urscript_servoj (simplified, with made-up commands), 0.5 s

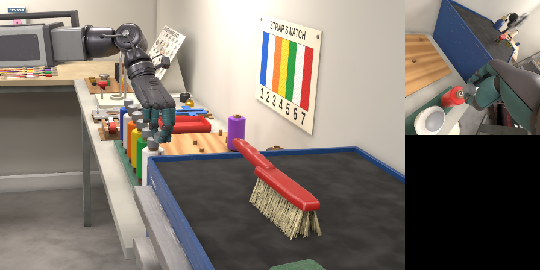R joints 23 95 56 -29 -70 50, 593 -309 198, 0 -2 -100, 35 -94 1, 21, tips 15 28 122, 24 65 123, 6 63 123, -8 28 64, -17 31 56. Torso joints 607. Base. Camera 332 -1589 589, 26 92 -28, 96 -26 4
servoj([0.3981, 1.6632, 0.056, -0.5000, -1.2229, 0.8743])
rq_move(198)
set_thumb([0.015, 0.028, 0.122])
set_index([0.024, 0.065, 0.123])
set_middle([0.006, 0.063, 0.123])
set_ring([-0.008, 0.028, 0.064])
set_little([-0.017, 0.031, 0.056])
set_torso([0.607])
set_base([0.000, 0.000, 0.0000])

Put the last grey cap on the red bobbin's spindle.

servoj([0.3988, 1.6145, 0.046, -0.5148, -1.1519, 0.9272])
rq_move(239)
set_thumb([0.017, 0.048, 0.115])
set_index([0.022, 0.054, 0.120])
set_middle([0.005, 0.054, 0.120])
set_little([-0.017, 0.031, 0.057])
